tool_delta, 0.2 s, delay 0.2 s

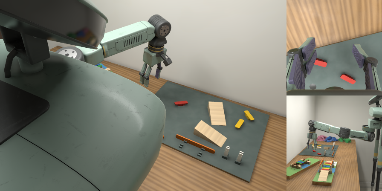R 48 595 928, -8 99 9, 72 0 69, 72. Base. Camera 693, 1 60 80, 100 -2 0

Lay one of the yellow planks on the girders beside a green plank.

R401530494500498495500 B500500500
